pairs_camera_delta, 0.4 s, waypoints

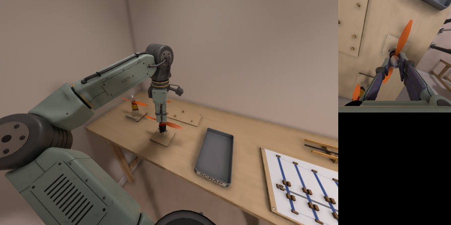R -32 16 508, 0 79 61, -8 61 -79, 22. Base. Head 18 37. Camera 462, 0 -79 -61

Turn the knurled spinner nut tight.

position x=+0 y=+0 z=+0 rotation rx=-0.2 ry=+41.2 rz=+31.3 grip=-10 | base forward=+0 left=+0 turn_left=+0.0
